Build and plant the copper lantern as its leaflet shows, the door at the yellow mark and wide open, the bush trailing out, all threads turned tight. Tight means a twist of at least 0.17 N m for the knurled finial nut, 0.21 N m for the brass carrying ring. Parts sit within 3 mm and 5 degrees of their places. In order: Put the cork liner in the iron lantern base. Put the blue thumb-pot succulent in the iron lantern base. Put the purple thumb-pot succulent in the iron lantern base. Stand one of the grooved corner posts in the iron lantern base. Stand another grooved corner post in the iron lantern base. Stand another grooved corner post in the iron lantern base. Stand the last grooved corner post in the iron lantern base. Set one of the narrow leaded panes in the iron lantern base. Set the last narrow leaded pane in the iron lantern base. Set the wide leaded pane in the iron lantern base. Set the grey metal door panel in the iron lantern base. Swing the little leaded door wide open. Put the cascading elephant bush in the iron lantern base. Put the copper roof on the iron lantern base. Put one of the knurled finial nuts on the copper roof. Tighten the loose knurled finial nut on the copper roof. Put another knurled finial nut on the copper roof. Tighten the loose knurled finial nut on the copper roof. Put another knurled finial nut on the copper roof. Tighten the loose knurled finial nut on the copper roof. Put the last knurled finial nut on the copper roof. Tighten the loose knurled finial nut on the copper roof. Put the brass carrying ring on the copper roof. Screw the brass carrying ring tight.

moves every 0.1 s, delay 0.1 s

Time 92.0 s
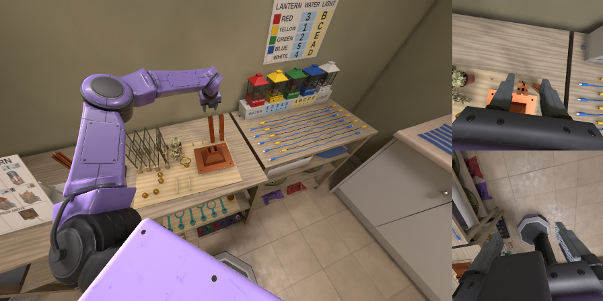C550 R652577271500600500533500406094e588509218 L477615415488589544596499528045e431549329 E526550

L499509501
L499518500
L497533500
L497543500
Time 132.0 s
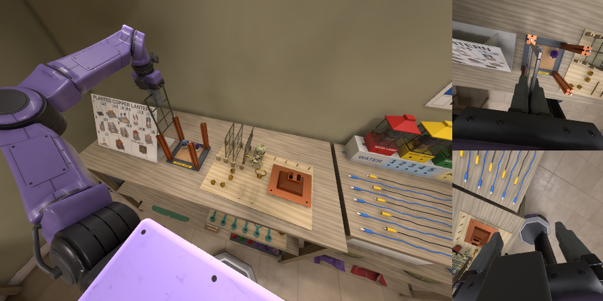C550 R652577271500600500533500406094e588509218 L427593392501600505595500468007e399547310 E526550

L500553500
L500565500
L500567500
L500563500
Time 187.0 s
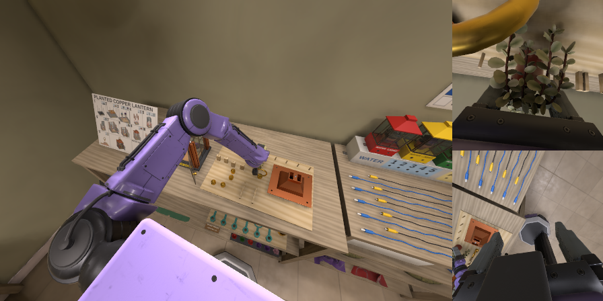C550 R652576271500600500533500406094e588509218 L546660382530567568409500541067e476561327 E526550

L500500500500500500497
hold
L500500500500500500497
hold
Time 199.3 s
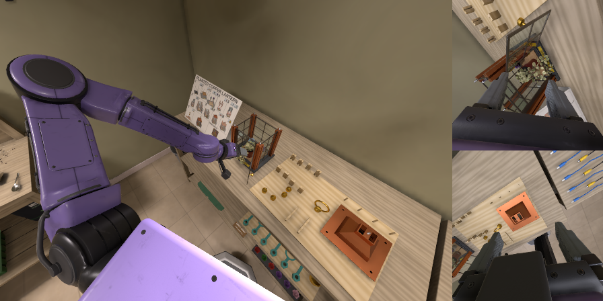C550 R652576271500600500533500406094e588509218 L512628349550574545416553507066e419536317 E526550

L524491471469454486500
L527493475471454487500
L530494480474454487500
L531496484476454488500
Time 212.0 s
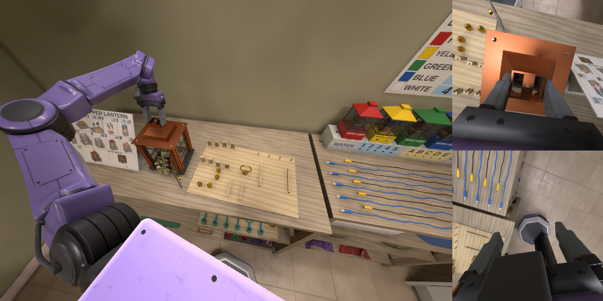C550 R652576271500600500533500406094e588509218 L423608377495596474402500518056e398554312 E526550

L500502499
hold
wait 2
L500501500500500499519
hold
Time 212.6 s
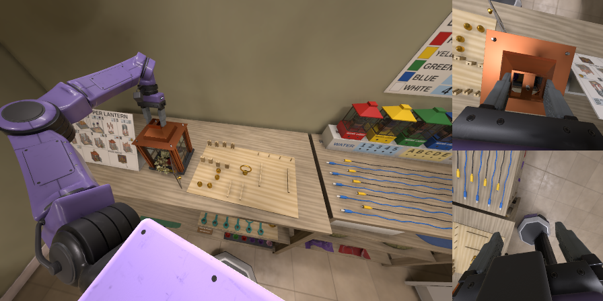C550 R652577271500600500533500406094e588509218 L423609377495596474402500518056e397555312 E526550

hold
hold
L500496500
L500489500
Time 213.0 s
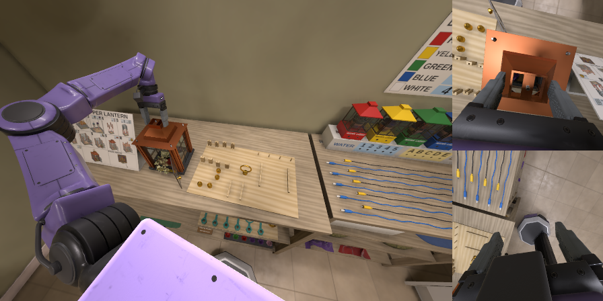C550 R652576271500600500533500406094e588509218 L423609377496597474402501518075e397555312 E526550

L501483499
L501479499
L504479498500503500500
L510480495500507498500
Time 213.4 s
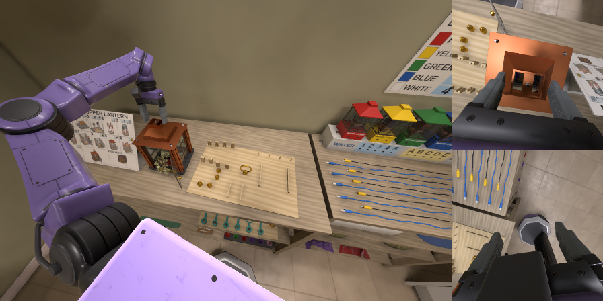C550 R652576271500600500533500406094e588509218 L423604377496597474402501518075e398553312 E526550

L523482489500517496500
L538483483500530492500
L548487479501542489500
L551495478501549488500
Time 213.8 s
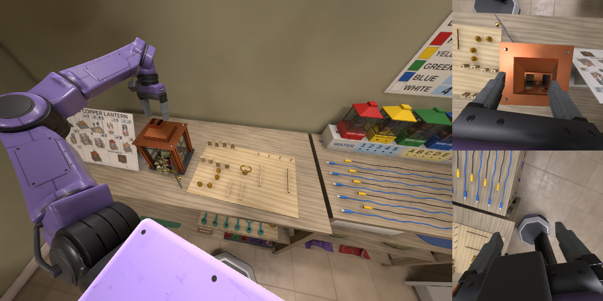C550 R652576271501600500533500406094e588509218 L430597374496597475407505536075e399550311 E526550

L549504478501553487500
L544511480500555487500
L539516482500555487500
L535520483501555488500
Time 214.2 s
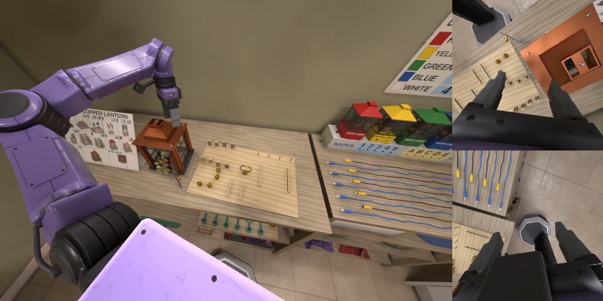C550 R652577271500600500533500406094e588509218 L447597366496598479448516584075e399549311 E526550

L532522484501555489500
L529524484501555489500
L526525485502555490500
L524527485502555490500
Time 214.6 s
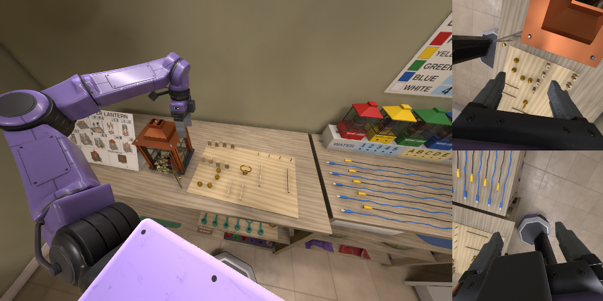C550 R652576271500600500533500406094e588509218 L460605361496598483515518597075e400550313 E526550

L522528486502555491500
L520530486501555492500
L517531486502555492500
L515533486502555493500
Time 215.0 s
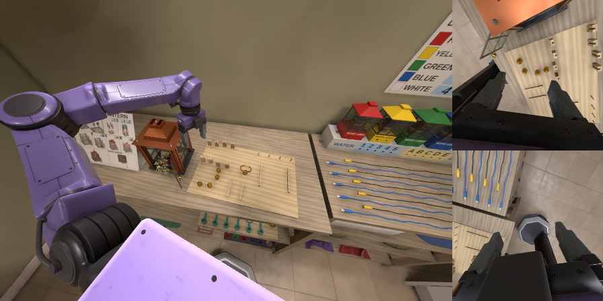C550 R652576271500600500533500406094e588509218 L468615355497599487575511565075e401552314 E526550

L513534486502555493500
L512536486502556494500
L509537485503556495500
L507540484503556495500
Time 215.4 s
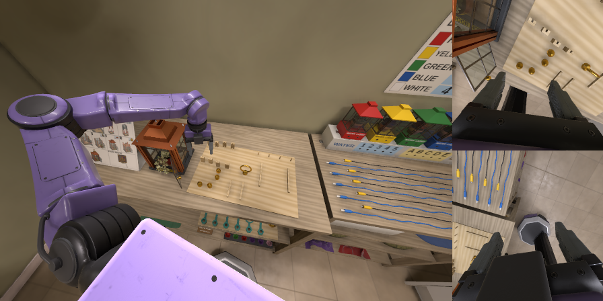C550 R652576271500600500533500406094e588509218 L473627350498600491600503502075e402554316 E526550

L503542483503555496500
L499546482503555496500
L493547481503553497500
L488548481502549498500
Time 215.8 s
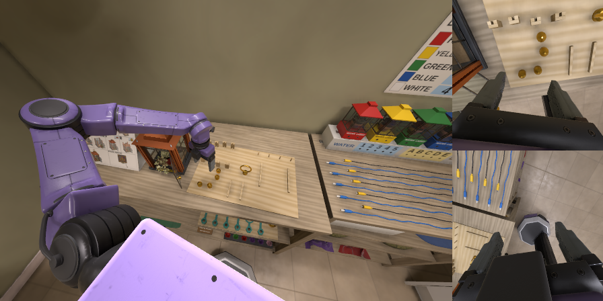C550 R652577271500600500533500406094e588509218 L474642344498600497578499437075e402557317 E526550

L484543482502540499500
L483535485502529499500
L486524489501518499500
L490515494
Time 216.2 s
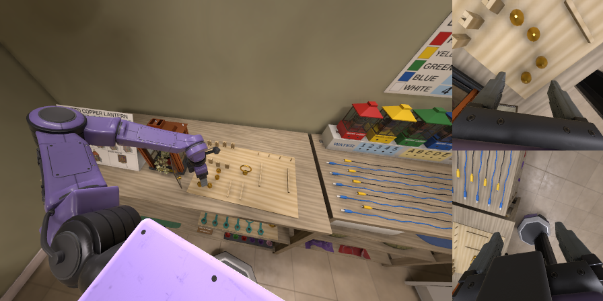C550 R652576271500600500533500406094e588509218 L470658338499600500536500407075e400562316 E526550

L495509497500503500500
hold
hold
hold
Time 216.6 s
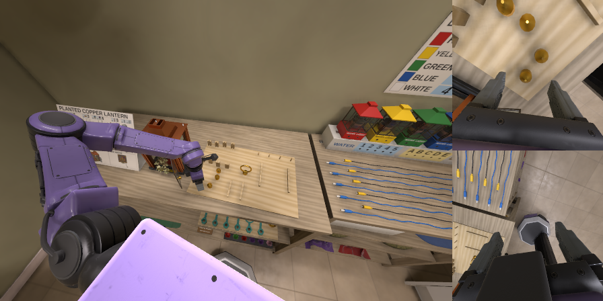C550 R652576271500600500533500406094e588509218 L467662336500600500528500404075e398564316 E526550

hold
L499505501500500500470
L498511502
L498518502
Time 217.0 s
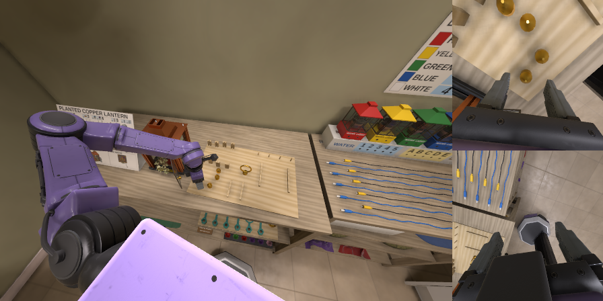C550 R652576271500600500533500406094e588509218 L467663337500600500528500404046e399564316 E526550

L498520502500499500500
L499518501
L499512501
L500506500
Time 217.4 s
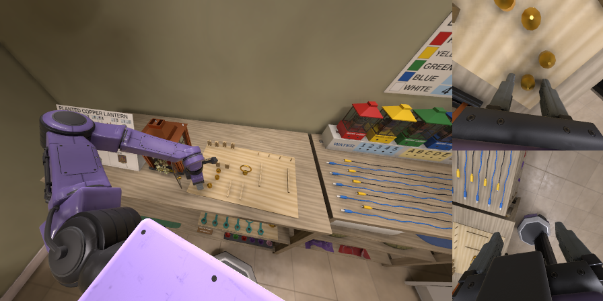C550 R652577271500600500533500406094e588509218 L466670337500600500529500404045e401565318 E526550

hold
hold
hold
L500500500500500500460
L500500500500500500460
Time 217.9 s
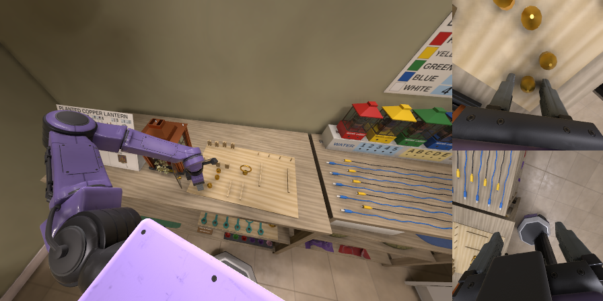C550 R652576271500600500533500406094e588509218 L466671337500600500529500404045e402566319 E526550

L500500500500500500464
hold
L500496500
L500490500
L501480505500496500500
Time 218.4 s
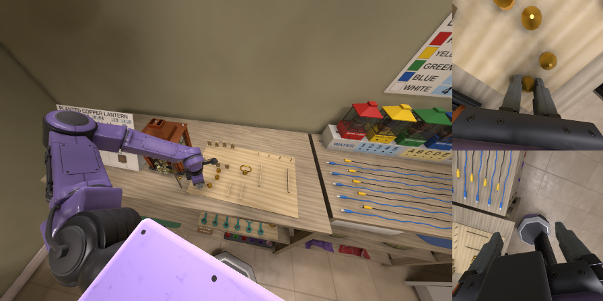C550 R652576271500600500533500406094e588509218 L466671337500600500529500404023e402566319 E526550

L502470513500490500500
L503460526500477500500
L504454539500464500500
L504453545500453500500
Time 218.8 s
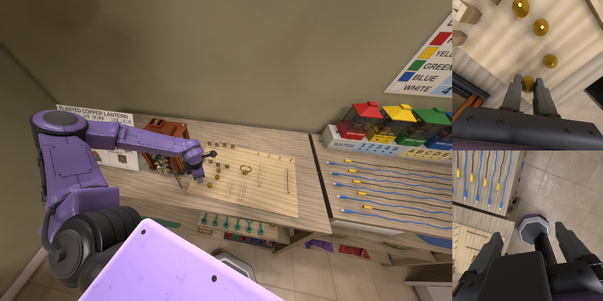C550 R652576271500600500533500406094e588509218 L467661341500600500540500408023e399563316 E526550

L503455546500447500500
L502459543500444500500
L500462539500444500500
L498465536500444500500
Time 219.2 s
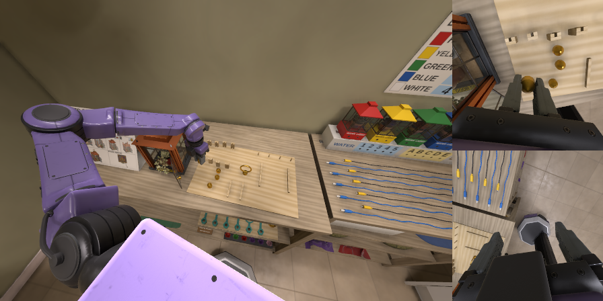C550 R652577271500600500533500406094e588509218 L468645357500600500586500449023e401559317 E526550

L496466534501444500500
L494467533500444501500
L492468531500444500500
L489470530500444500500
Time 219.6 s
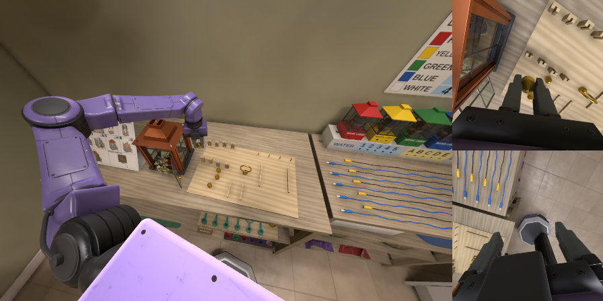C550 R652576271500600500533500406094e588509218 L467633370500600500599500517023e404556318 E526550

L486471528500443500500
L482471527500443501500
L478473525500444501500
L474475524500444501500
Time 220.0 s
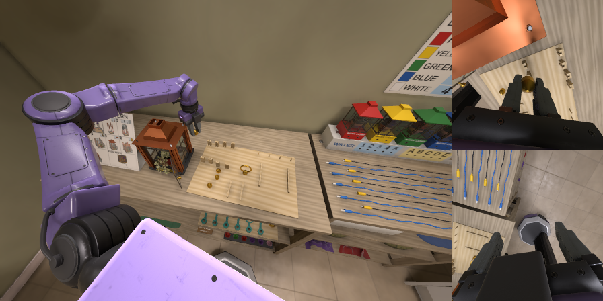C550 R652576271500600500533500406094e588509218 L462622380500600499564500577023e406553319 E526550

L470477522500444500500
L465480520500444500500
L461483518501444500500
L457487517500443500500
